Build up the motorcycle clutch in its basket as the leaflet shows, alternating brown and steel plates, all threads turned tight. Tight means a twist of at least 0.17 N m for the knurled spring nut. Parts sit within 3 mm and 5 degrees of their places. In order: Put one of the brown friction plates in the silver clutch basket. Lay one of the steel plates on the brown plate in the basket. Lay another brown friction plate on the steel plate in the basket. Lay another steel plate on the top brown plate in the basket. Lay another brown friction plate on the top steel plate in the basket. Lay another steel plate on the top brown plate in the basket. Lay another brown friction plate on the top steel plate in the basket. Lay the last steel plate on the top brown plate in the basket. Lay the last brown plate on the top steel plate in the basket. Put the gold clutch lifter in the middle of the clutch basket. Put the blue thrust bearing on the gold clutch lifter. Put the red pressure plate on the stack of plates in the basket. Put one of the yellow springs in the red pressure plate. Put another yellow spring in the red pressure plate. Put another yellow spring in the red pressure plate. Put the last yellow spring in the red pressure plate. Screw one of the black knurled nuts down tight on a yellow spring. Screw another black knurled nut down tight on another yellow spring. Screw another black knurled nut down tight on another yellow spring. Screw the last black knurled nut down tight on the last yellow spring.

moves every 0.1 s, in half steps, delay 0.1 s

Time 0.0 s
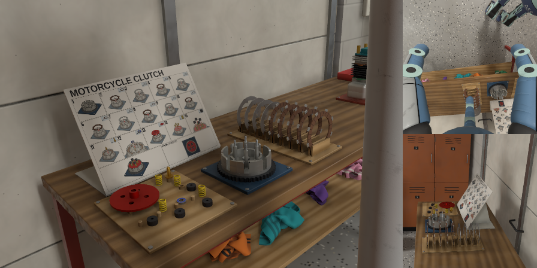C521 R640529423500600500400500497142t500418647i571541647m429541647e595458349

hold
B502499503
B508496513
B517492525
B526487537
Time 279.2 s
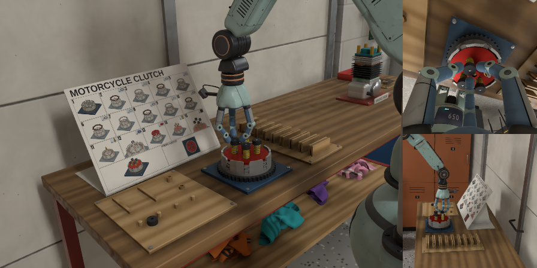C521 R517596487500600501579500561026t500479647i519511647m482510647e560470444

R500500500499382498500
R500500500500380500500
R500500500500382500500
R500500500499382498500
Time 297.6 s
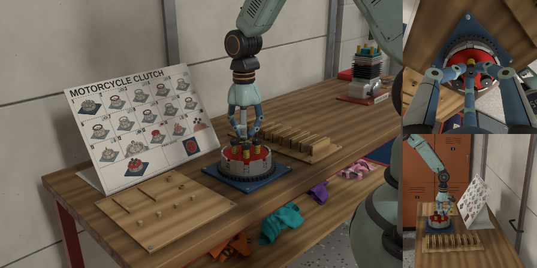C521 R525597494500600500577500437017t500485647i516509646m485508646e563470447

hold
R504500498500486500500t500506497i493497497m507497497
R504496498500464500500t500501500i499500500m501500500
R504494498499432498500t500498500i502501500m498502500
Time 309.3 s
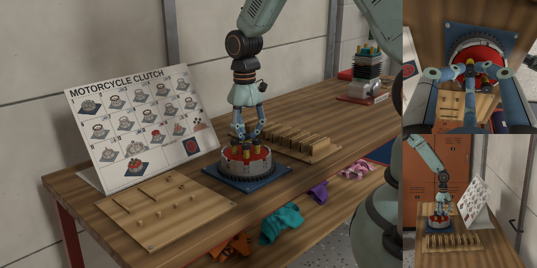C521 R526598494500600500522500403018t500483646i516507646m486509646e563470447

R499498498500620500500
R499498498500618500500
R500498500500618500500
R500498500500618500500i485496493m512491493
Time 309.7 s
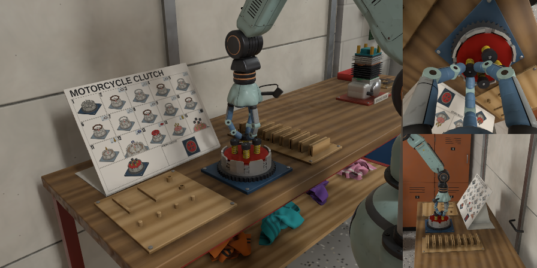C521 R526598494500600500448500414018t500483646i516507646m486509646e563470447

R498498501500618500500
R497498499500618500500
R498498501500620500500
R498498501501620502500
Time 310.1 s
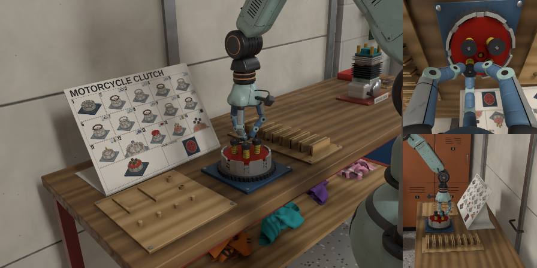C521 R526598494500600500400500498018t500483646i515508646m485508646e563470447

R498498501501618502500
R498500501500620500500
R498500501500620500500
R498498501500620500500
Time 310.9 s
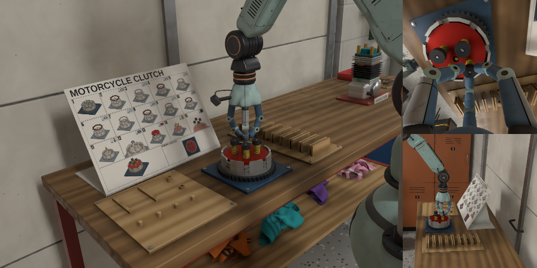C521 R526598494500600500520500598018t500483646i514508646m485508646e563470447

R500498500500620500500
R500500500500618500500
R500500500500620500500
R500498500500620500500
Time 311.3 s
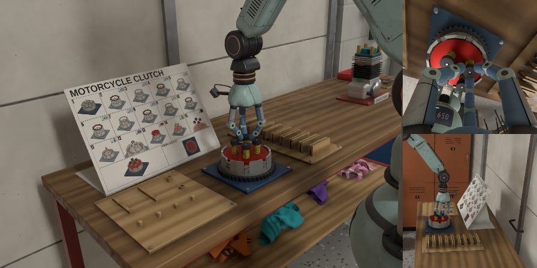C521 R526598494500600500589500545018t500483646i515508646m485508646e563471448

R500498500500618500500
R500500500502616499500
R500500500502610499500
R499498498501570502500
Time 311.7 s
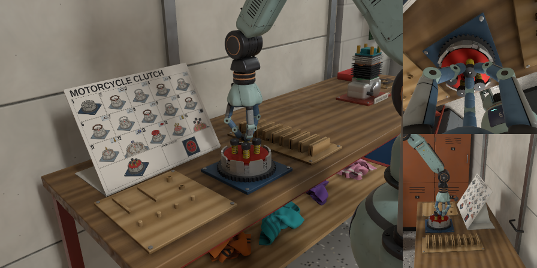C521 R526598494500600500591500458018t500483646i514508646m485508646e563471448

hold
R500500500500504500500
hold
hold
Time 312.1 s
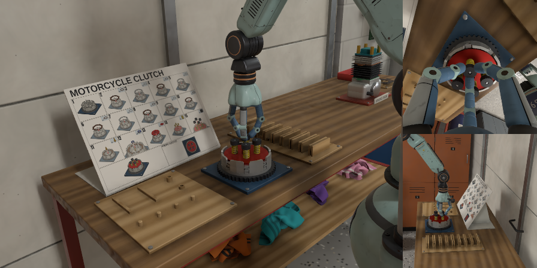C521 R526598494499600500574501432018t500483646i515508646m485508646e563470447

R500496500500484500500t500507497i490496495m510494494
R499492498500464500500t500502499i496498498m504498498
R499492498500430500500t500499500i501500500m499501500
R500490500500398500500t500497500i502500500m498502500
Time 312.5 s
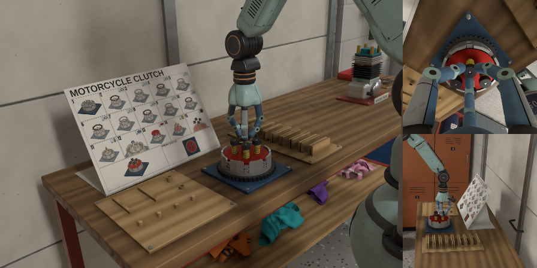C521 R526598494500600500582500443019t500483646i515510646m484507647e563470447

R500492500500384500500m499502500
R500498500500382500500t500499500
R500502500500382500500i501500500m499501500
R500502500500382500500t500499500i502501500m499501500
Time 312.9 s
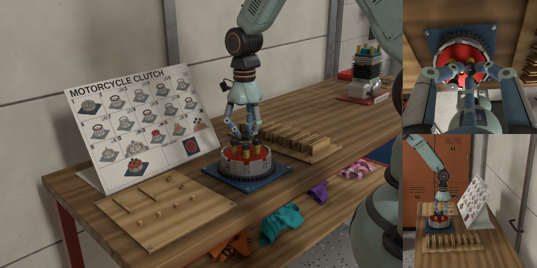C521 R526596494500600500598500521023t500480646i516510646m483509647e563470447

R500500500499382498500
R500500500500380500500
R500500500500382500500
R501500502500384500500
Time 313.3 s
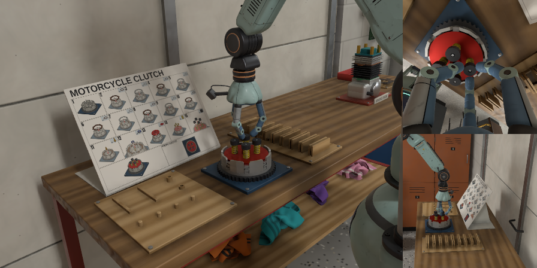C521 R526596494500600500544500590025t500479646i518510646m482510647e563470447

R500500500500382500500
R500500500500382500500
R500500500500380500500
R500500500500380500500
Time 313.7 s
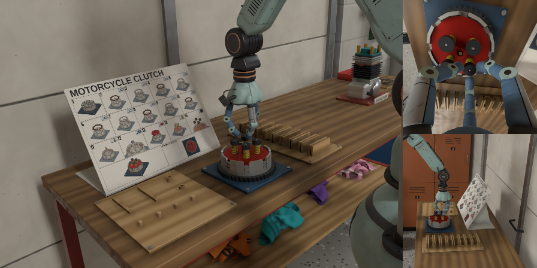C521 R526596494500600500459500591026t500479646i518511646m482510647e563470447

R500500500500382500500
R500500500502382499500
R500500500501382497500
R500500500499382498500
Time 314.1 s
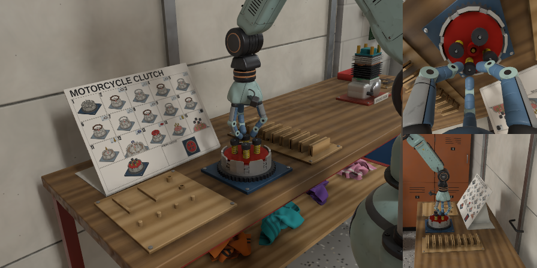C521 R526596494499600500403499524026t500479646i518511646m482510647e563470447

R500500500500382500500
R500500500500384500500
R500500500500380500500
R500500500500382500500
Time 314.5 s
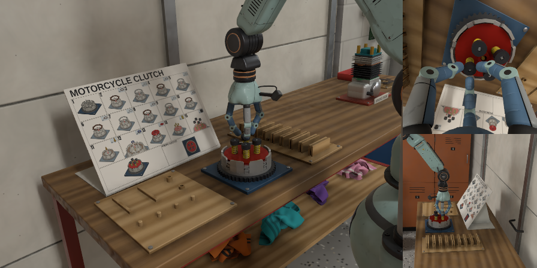C521 R526596494500600500414500449026t500479646i518511646m482510647e563470447

R500502500500380500500
R500506500500382500500
R500508500502382499500
R500506500502390499500
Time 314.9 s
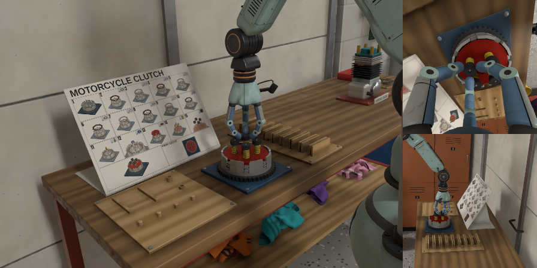C521 R526597494499600500497500400026t500479646i518511646m482510647e563470447

R500504500500430500500
hold
R500500500
hold
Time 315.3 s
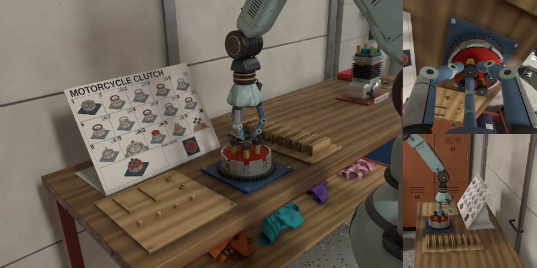C521 R526598494500600500549500413025t500479646i518511646m482510647e563470447

Rt500504500i496498500m504498500
hold
Rt500504500i496498500m504498500
Ri501500500m500500499
Rt500503499i494497497m506497497
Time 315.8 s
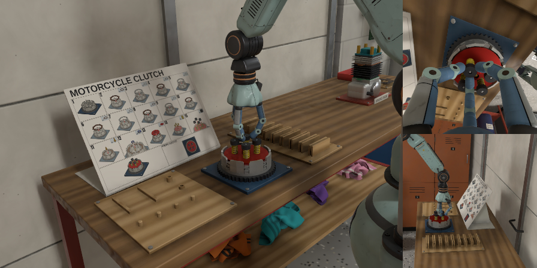C521 R526598494499600500548500412021t500482647i517510647m484509647e563470447

Rt500507496i489494494m511494494
R500500500500502500500t500510495i485491492m515492492
R500500500500512500500
R500498500500532500500i487492493
R500498500500568500500m513492493
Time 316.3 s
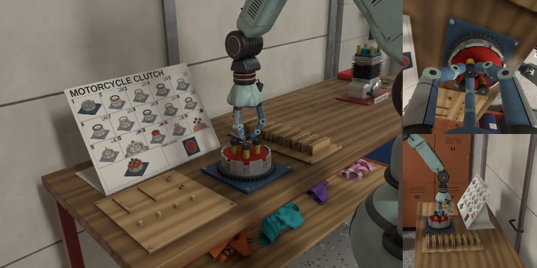C521 R526598494500600500545500411018t500483646i515509646m485509646e563470447

R500498500500600500500
R500498500500616500500
R500498500500618500500
R500498500500620500500
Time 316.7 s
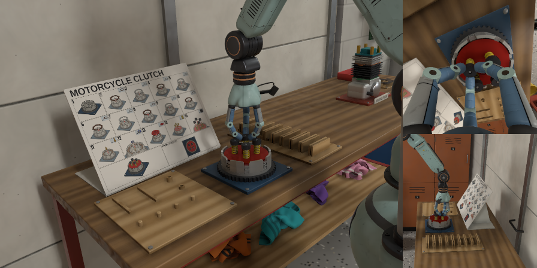C521 R526598494500600500468500405018t500483646i516508646m486509646e563470447

R500498500500618500500
R500498500500618500500
R500498500500618500500
R499498498501620502500i486494493m512491493
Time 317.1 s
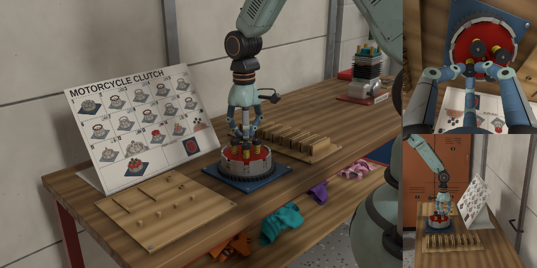C521 R526598494500600500406500465018t500483646i516508646m486509646e563471447

R499498498501618502500
R499498498500616500500
R500498500500618500500
R500498500501620502500
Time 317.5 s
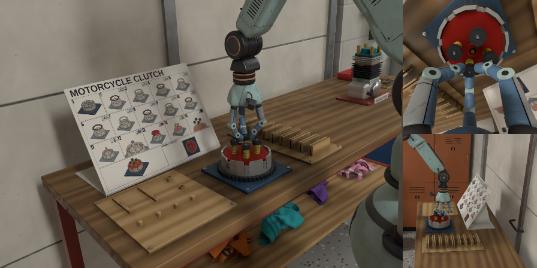C521 R526598494500600500414500551018t500483646i515509646m485508646e563471447

R499498498501618502500
R499498498500620500500
R499498498500620500500
R499498498501620502500
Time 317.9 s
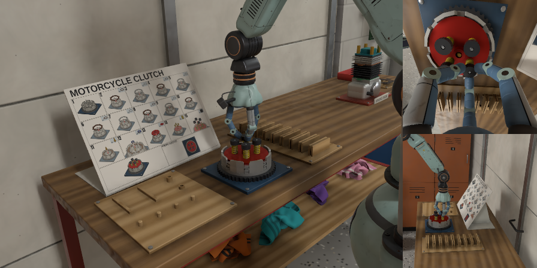C521 R526598494500600500487500599018t500483646i514509646m485508646e563471447

R500498500501620502500
R500498500500618500500
R497498499500618500500
R497498499501618502500
